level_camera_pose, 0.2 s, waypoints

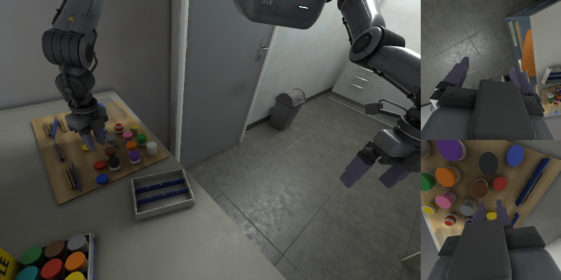R -308 456 474, 0 100 0, -42 0 -91, 26. L 396 292 276, 0 100 0, -100 0 -9, 94. Base. Camera 527, 9 63 77, 99 -14 0
R423614368500600500458500409026 L599573319500600500400500491094 B500500500

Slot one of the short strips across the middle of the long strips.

R411614375500600500444500417026
